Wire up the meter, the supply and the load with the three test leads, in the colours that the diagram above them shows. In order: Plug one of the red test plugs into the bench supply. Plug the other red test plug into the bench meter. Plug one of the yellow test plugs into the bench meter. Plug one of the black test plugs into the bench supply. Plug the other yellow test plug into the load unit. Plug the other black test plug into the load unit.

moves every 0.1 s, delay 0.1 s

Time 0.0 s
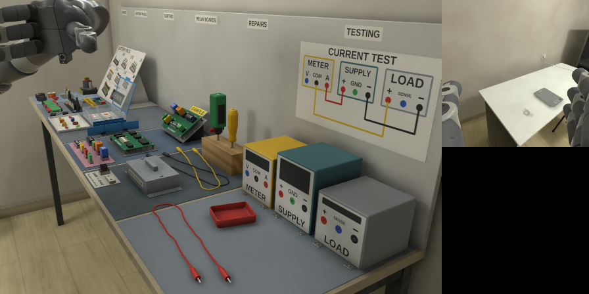C520 R429519405500511401400498500152t500408676i530590678m500590678r470590678e347551513

hold
Ri500503499r500503499
Ri500513494r500513494
Ri500520490r500520490
Ri500527483r500527483
Ri500521485r500521485
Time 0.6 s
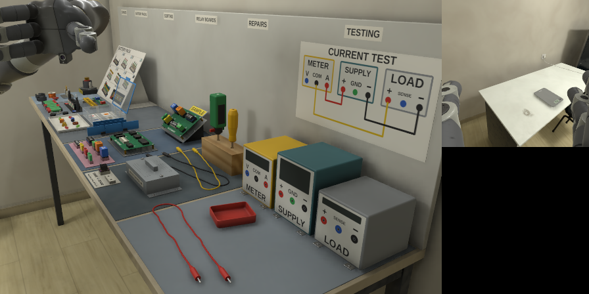C520 R429519405500511401400498500152t500408676i530606671m500590678r470606671e347551513

Ri500513490r500513490
Ri500507494r500507494
hold
Ri500501499r500501499
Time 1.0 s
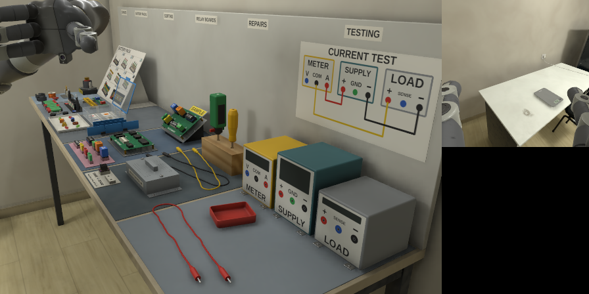C520 R429519405500511401400498500152t500407676i530624658m500590678r470624658e347551513

B504500504
B513500513
B526501526
B538501537
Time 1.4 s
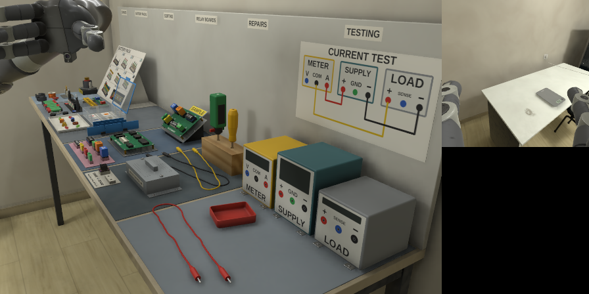C520 R433518409503511401400499497152t500407676i530625657m500590678r470625657e348551514

B548502546
R501501501 B555503553
R500500502 B559503557
B560503557
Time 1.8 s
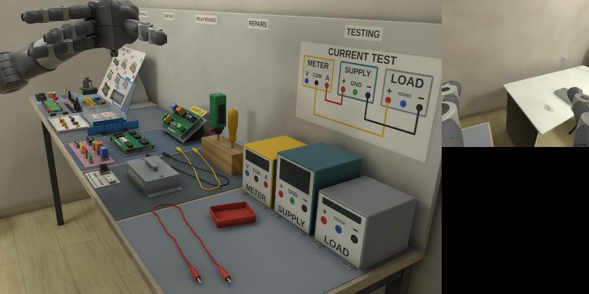C520 R454519435518511402402499482152t500407676i530625657m500590678r470625657e354551524

B559503557
B555503553
B547502546
B537502536
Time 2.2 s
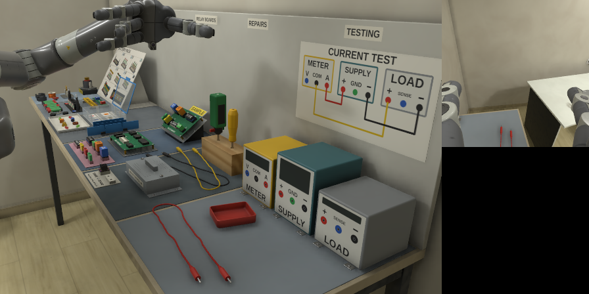C520 R474519467534511407406498465152t500407676i530625657m500590678r470625657e360551538

B526501525
B513501511
R500500497
hold
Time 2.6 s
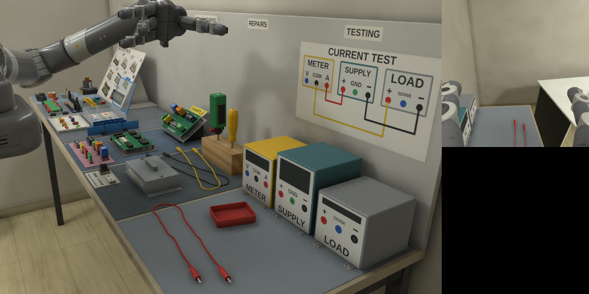C520 R481519479540511409408498460152t500407676i530625657m500590678r470625657e362551544

hold
hold
hold
hold
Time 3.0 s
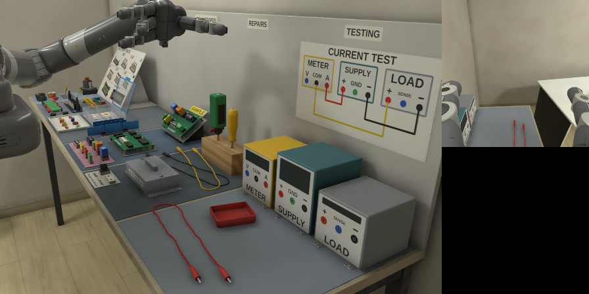C520 R480519479540511409409498460152t500407676i530625657m500590678r470625657e362551544

R501505496501499500500 B500500500
R502511493502498501500t500504500m500496500
R503520486505497503500t500512500m500488500
R505529481507496504500t500511500m500489500
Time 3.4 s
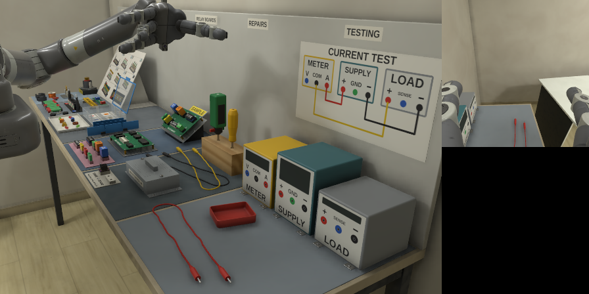C520 R481522476542513410409498458152t500410676i530625657m500587679r470625657e361551544

R506537476509494505500t500510499m500490499
R507541473511493506500t500508499m500490499
R507542472512492507500t500507500m500489500
R507543472511492508500t500507500m500488500
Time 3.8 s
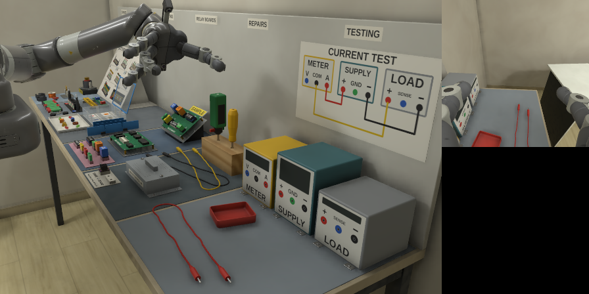C520 R484540465548530417414498450125t500423676i530625657m500571678r470625657e359547545

R507543472511492508500t500507500m500488500
R507543471511492508500t500507500m500488500
R507543471511492509500t500508499m500488500
R507542473511492509500t500508500m500488500e533440499
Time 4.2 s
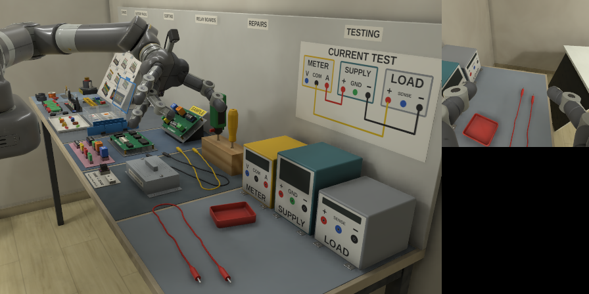C520 R487559453552548429421497439102t500431676i530625657m500557678r470625657e362532546

R506538476509493508500t500509500m500488495e538454496
R505534477508494507500t500509500m500488489e542466494
R505533478508494507500t500510500m500487484e546471492
R506533478507494507500t500510500m500489488e549474489
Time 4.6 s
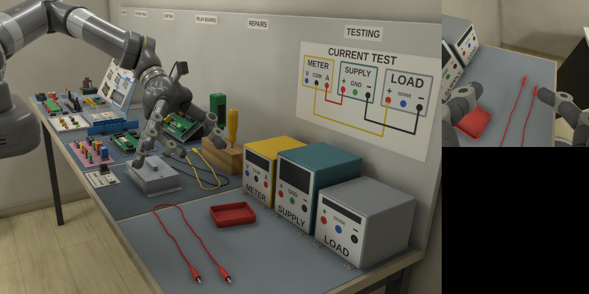C520 R490577442552563442427496431075t500441676i530625657m500540670r470625657e378512545

R506533478507494508500t500510499m500490493e551492490
R506535477507494507500t500511492m500491498e552513492
R507539474506493506500t500512487m500494499e556527489
R508543471504492505500t500512484m500495500
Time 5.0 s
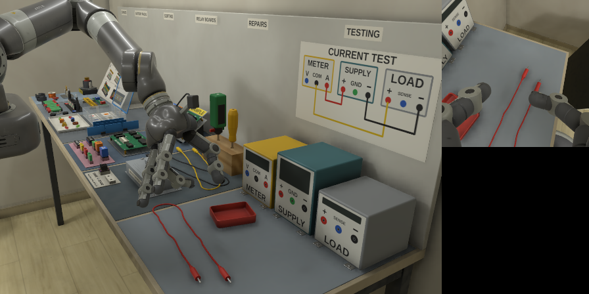C520 R492593432549573453434496425049t500454672i530625657m500527660r470625657e401510541

R508544471502491504500t500511489
R507541474501492502500t500509494
R506536476501493501500t500507498
R504527482500495500500t500505500
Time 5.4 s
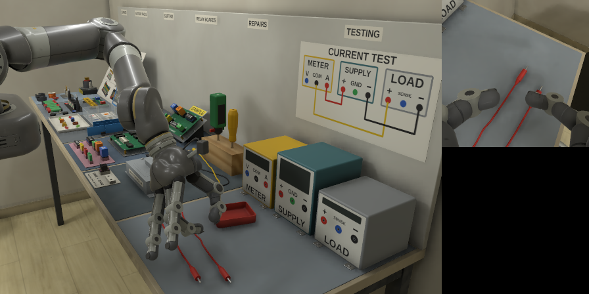C520 R496611420550577461444495417032t500468658i530625657m500523660r470625657e422529535

R502518488500497500500t500505501
R501510494t500504500i500499501m500497499r500499501
R501503498500499500500t500505498i500495504m500494497r500495504
R500500500t500501500i500500499m500501500r500500499
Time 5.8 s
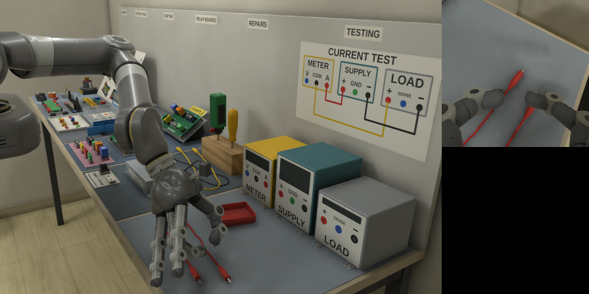C520 R497618415552577463448495415025t500474658i530624657m500522660r470624657e429541531

Ri500502499r500502499
hold
R501501500501500502500
R502502500503500504500
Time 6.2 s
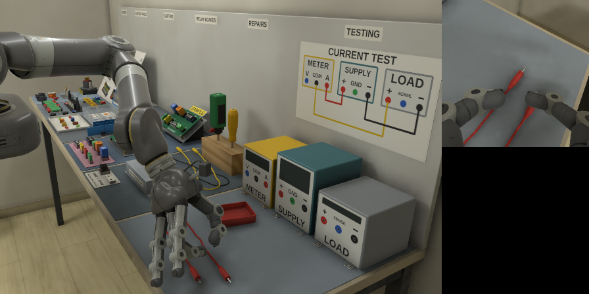C520 R497618415552577463448495415026t500474658i530625657m500523660r470625657e428541531

R503504499505500507500
R505506499507501511500
R506507498508501514500
R507507498509501515500
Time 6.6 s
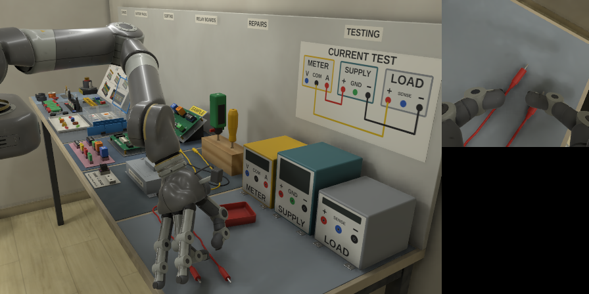C520 R498621415541586470448495415026t500474658i530625657m500523660r470625657e437532526

R507508498509501515500
R506508498509500515500
R505508498507500512500
R504509498505501509500
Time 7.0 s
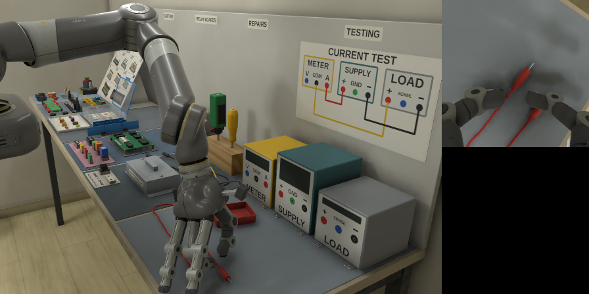C520 R501625415520596482448495415026t500474658i530625657m500523660r470625657e449520512

R503510499503501506500
R502510500502500502500
R501508500
R500505500
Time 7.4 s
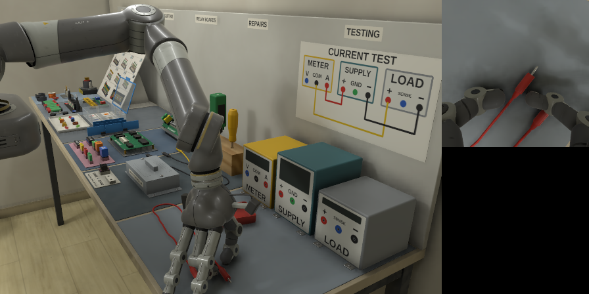C520 R502629414514598486448495415026t500474658i530625657m500523660r470625657e454520506

R500504499
hold
hold
Rt500504501m500495500
hold
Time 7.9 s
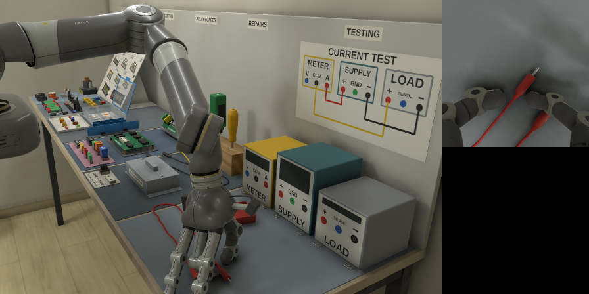C520 R502629414514598487448496415025t500475657i530625657m500523660r470625657e455520505

Rt500504501m500495500
Rm500495500
Rt500503501m500495500
Rt500503501m500495500
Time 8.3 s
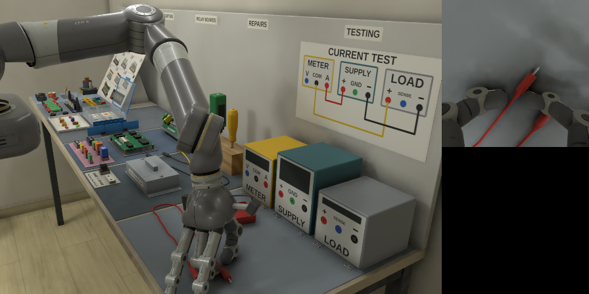C520 R502629415514598487448496415018t500477657i530625657m500518660r470625657e454520505

Rt500498501m500495500
Rt500498501m500495500
Rm500495500
Rm500495500
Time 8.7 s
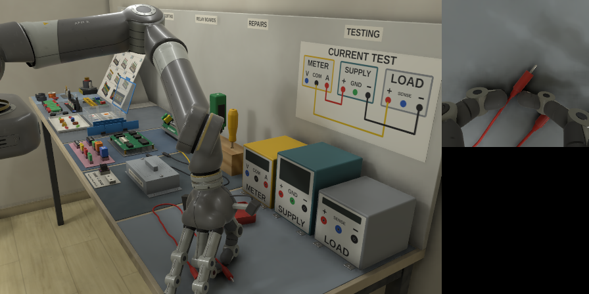C520 R502629415514598487448496415013t500476657i530625657m500512660r470625657e455520505

Rt500502501m500499500
Rt500509497i500496504m500489493r500496504
Rt500516494i500493506m500480486r500493506
Rt500519491i500493506m500476482r500493506
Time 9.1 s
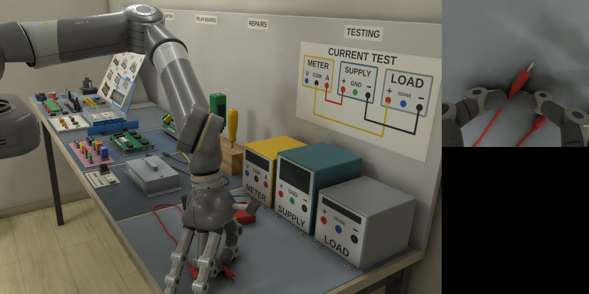C520 R502629415514598487448496415006t500478656i530624657m500507658r470624657e455521505

Rt500517492i500492506m500479485r500492506
Ri500492506m500478484r500492506
Rt500517492i500492506m500477484
Rt500517491i500492505m500476483r500492506
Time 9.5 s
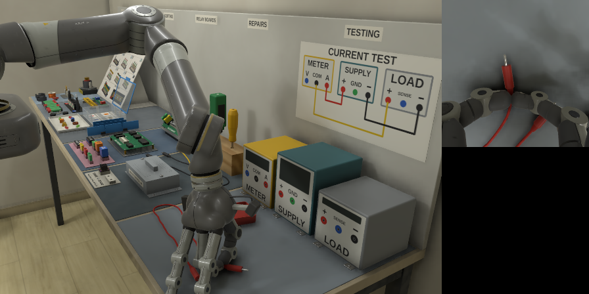C520 R502630414513598486448495415000t500483656i530614665m500504657r470620661e454521505

Ri500492505m500475482
Rt500518490i500492505r500492506
Ri500492504
Ri500495503m500474481r500492506
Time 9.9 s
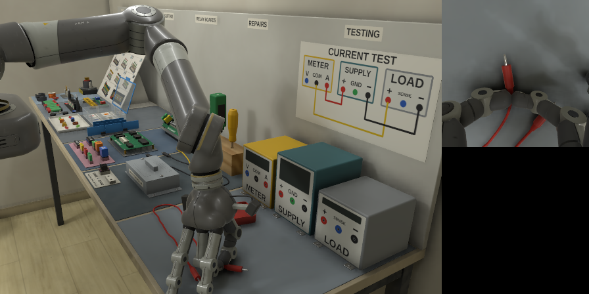C520 R502629414513598486448495415000t500483657i530605672m500503658r470618663e454521505

R500501500t500519489i500496502
R501497500500499499500i500495502r500492506e498499503
R501488502499497497500i500497501m500473479r500492506e495493505
R501478505499493495500t500519488i500497501r500492505e491485509
